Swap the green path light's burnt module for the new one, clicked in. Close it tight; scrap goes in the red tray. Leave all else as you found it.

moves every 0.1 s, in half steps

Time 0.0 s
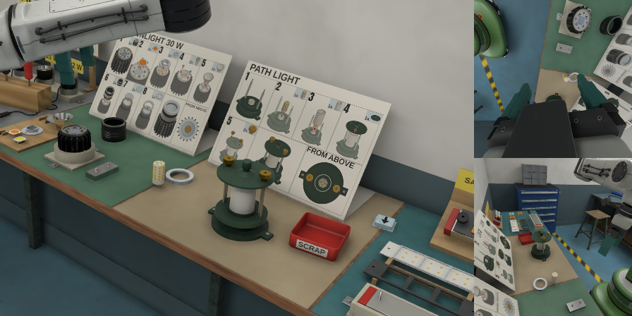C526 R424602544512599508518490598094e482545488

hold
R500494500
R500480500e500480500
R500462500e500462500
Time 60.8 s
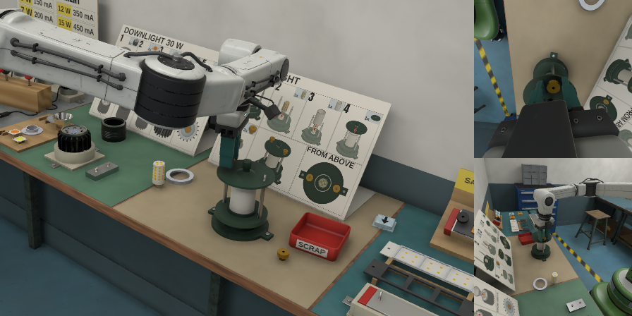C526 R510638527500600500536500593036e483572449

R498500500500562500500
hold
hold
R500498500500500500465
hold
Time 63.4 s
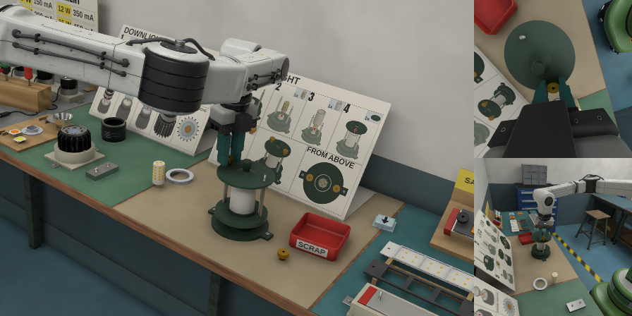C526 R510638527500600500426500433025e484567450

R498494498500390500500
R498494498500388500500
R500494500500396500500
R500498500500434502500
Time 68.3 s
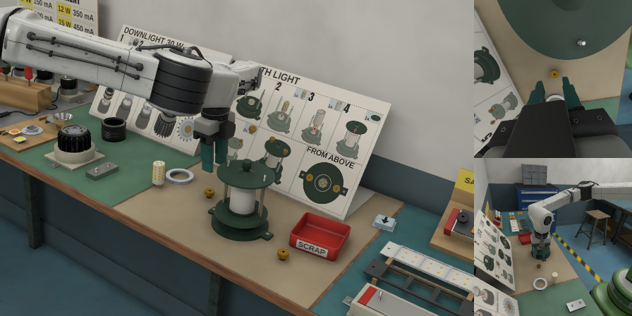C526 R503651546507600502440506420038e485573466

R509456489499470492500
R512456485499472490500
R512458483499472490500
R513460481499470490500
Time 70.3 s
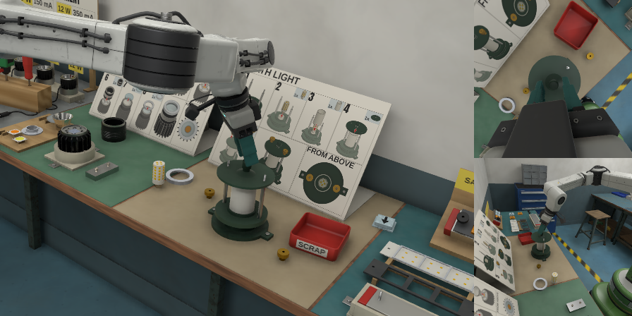C526 R521633520533594509529500404038e481556438

R500526500
R498518500
R500508500
R500502500
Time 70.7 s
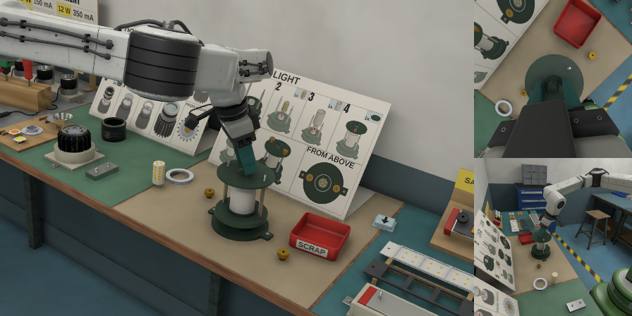C526 R521637520533594509529500404038e481558438

hold
R498500500502500500462
hold
R500498500500500500500
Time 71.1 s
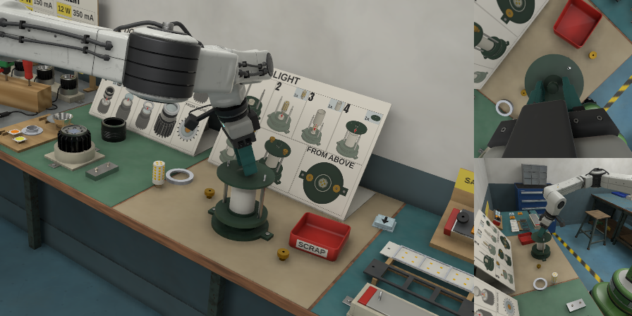C526 R521638520533594510529500404038e481558438

hold
hold
hold
hold
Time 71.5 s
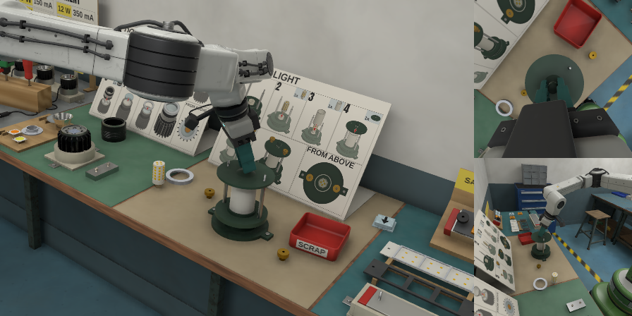C526 R521637520533594510529500404020e481558438

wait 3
R500486500
R500470500
R500452500
R494446499
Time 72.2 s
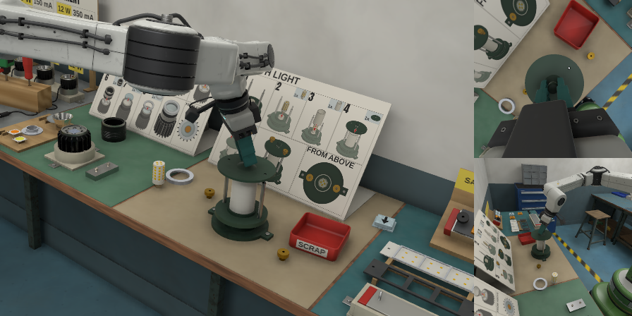C526 R521632520533594510529500404020e481555438

R464454501500498500500
R431472503500494500500
R404492506500490500500
R392510506500488500500e497498494
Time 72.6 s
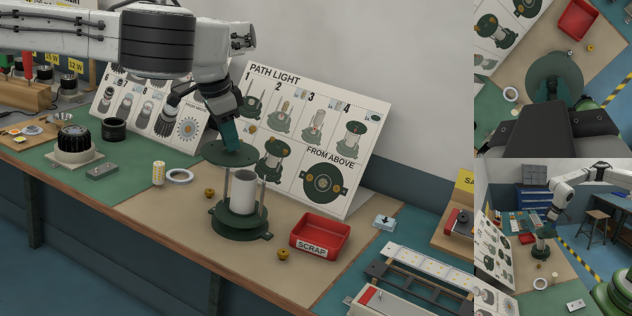C526 R508626521533594511533500405020e479549435

R392530506500488500500e500516498
R402546505500488502500
R423560504500488502500
R445570505500490502500
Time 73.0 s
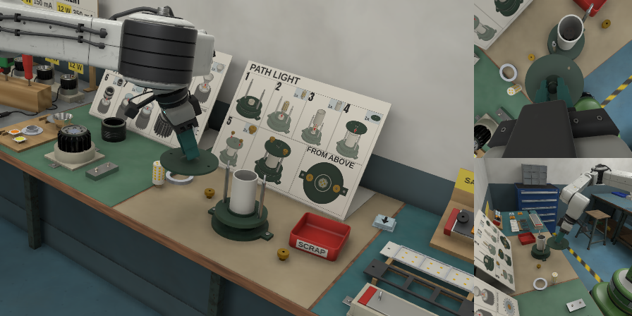C526 R488635522531594514541500409020e480554436

R469588502500490500500
R488600502500488500500e501564510
R496602501500488500500e497568510
R498598500500490500500e493568507
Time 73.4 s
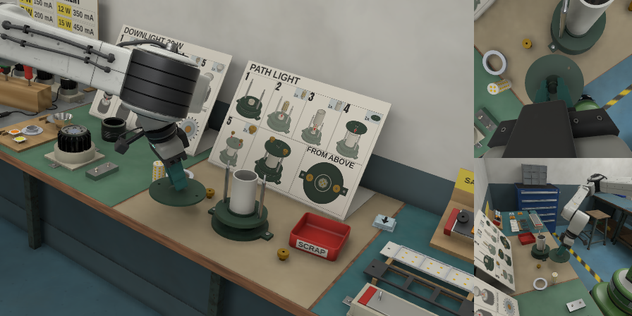C526 R484656522530594516548500412020e480567438

R500578498
R500554498500498500500
R500532500
R500518500
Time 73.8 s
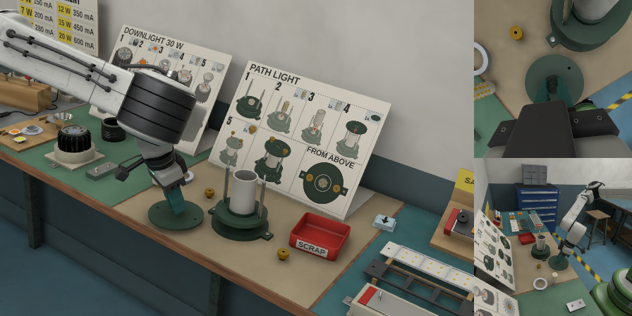C526 R484669522530594517550500414020e479576440

hold
R498500500
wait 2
R500500500500500500519
hold
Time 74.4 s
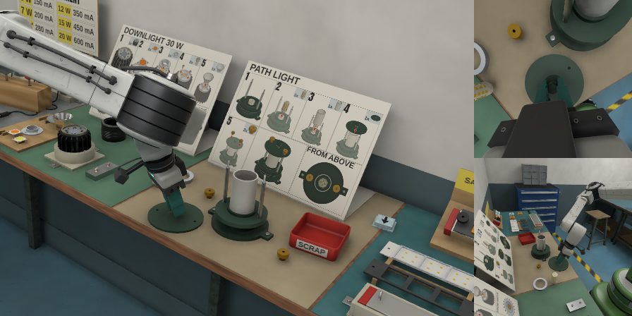C526 R484670522530594517550500414020e479576440

hold
hold
hold
hold
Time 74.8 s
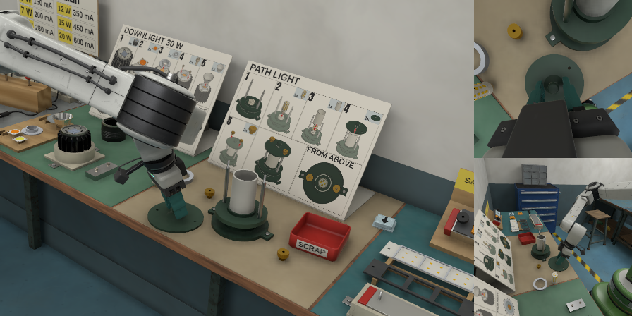C526 R484670522530594517550500414039e479576440

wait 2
R500488500
R500474500
R500450500
R502430500500502500532
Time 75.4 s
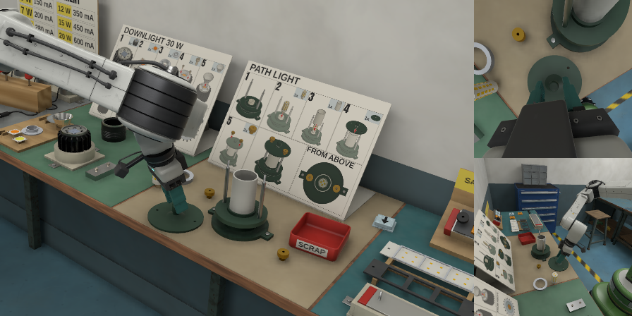C526 R484665522530594517550500414039e480572439

R514414498500512500500e504448486
R529410496500524502500e501454492
R547414494500530502500e501454494
R561422496500530502500e502454502
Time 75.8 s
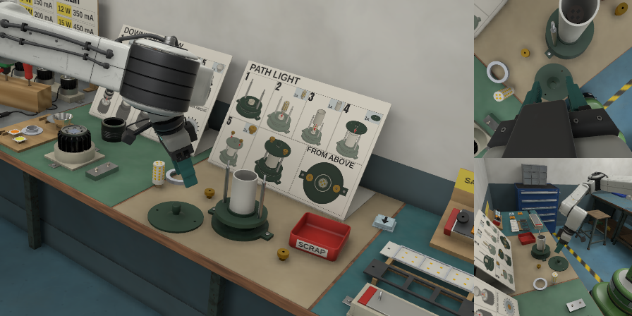C526 R490646522531594513537500407055e480562437

R575436494500530500500e504462503
R585450495500530498500e503476506
R592466494500530498500e506488513
R592484494500528498500e508498517
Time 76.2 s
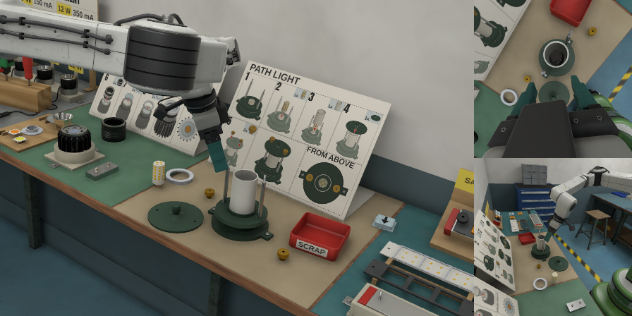C526 R507635521533594506516500401071e481556439

R583504495500524498500e510510519
R567514495500516498500e510516519
R539530497500508498500
R514544498
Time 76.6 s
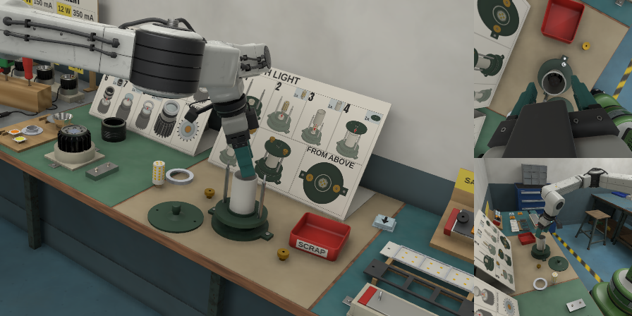C526 R521638520534594501503500400071e482559442

R502552500
R498548502500500500500
R498536500
R500522500
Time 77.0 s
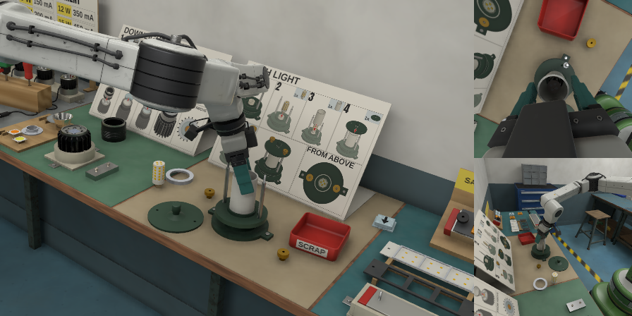C526 R522648520534594501503500400071e482564444

R500510500
hold
hold
R500498498500500500495
hold
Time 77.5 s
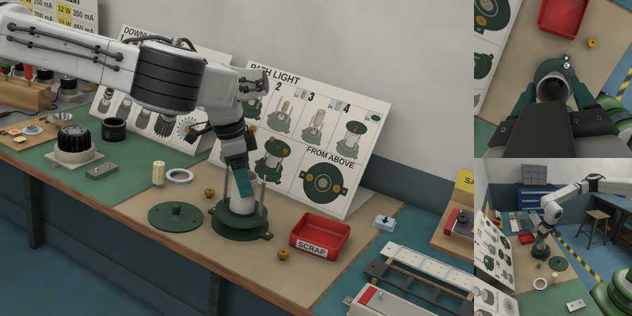C526 R522649520534594501503500400071e482565444

R500500500500500500495
R498500500500500500495
R498500500500500500495
hold
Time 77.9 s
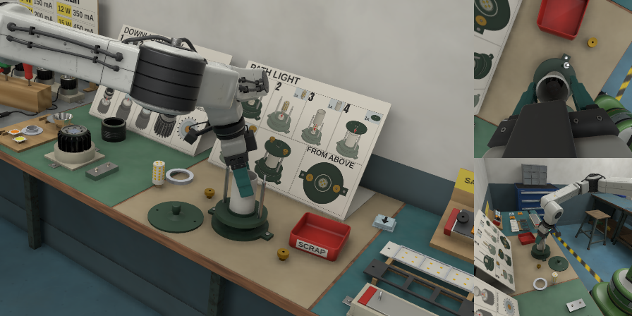C526 R522649520534594501503500400066e482565444

R500498500500500500495
hold
R500500500500500500495
R500500500
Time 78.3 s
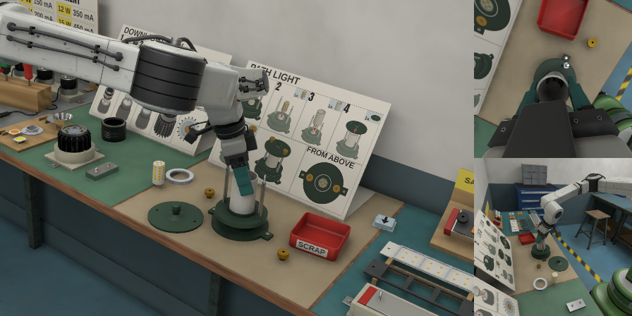C526 R522649520535594501503500400056e482565444

R500502500500500500495
hold
R500502500500500500495
R500502500500500500504
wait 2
R500488500
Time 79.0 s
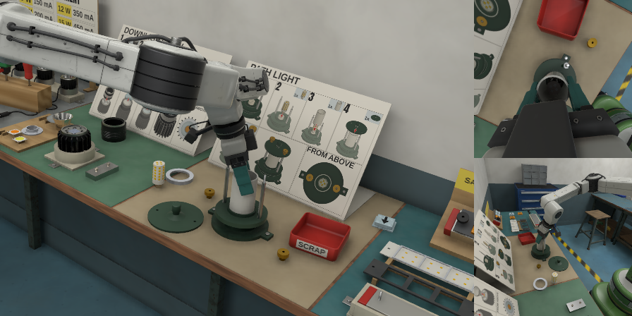C526 R522649520535594501503500400055e482565444

R500468500
R500436500
R500414500
R500416500e499458492
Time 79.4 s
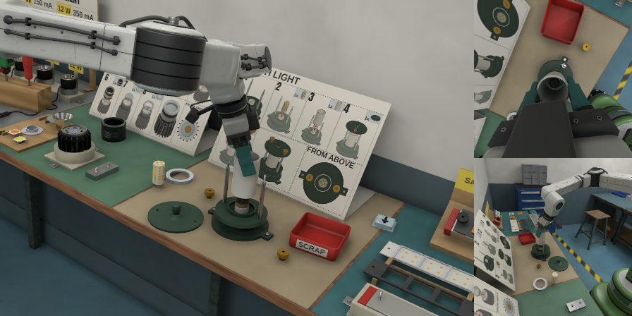C526 R522635520535594501503500400055e482557443

R504432503
R518458518
R536482537500498500500
R553514555500496500500
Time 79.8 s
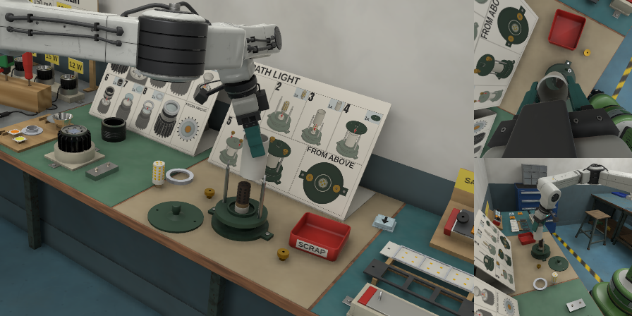C526 R527628525534594501504500400055e483553446

R562538565500494500500
R560562564500494498500
R553580555500494498500
R539592541500494498500
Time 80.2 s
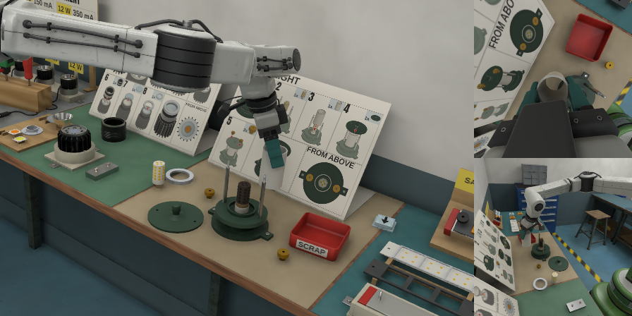C526 R539642538534594502508500400055e486563462

R527596528500494498500
R514580514
R505558505
R500536500
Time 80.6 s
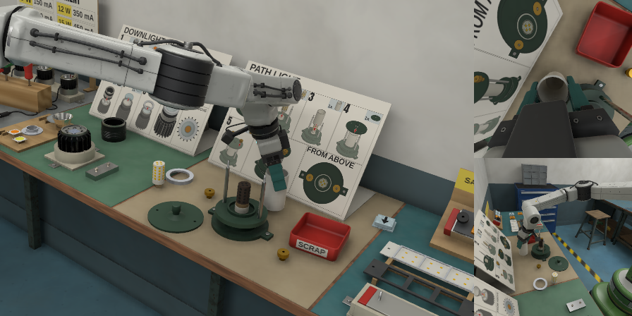C526 R542657541534594503510500400055e485573470

R498520498
R498508500
R500502500
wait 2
R500500500500500500515
hold
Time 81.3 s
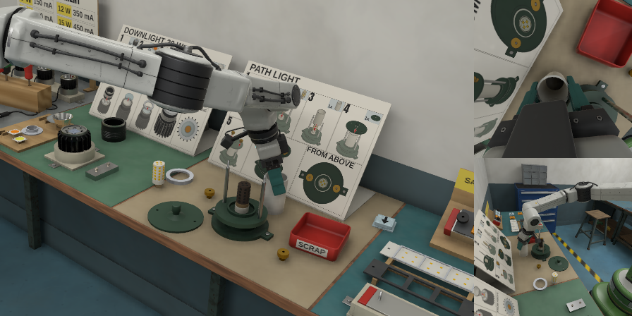C526 R541659541534594503510500400055e485574471

hold
hold
hold
hold
